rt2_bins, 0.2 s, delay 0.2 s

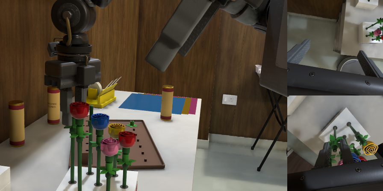R 606 -55 216, 0 0 -100, -74 -68 0, 24. L 509 312 408, 45 -22 -87, -45 -89 0, 110. Base. Camera 617 683 451, -20 -95 -24, -98 19 6

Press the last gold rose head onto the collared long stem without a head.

0 127 132 160 128 128 128 200 128 128 128 128 128 128 0 128 128 128
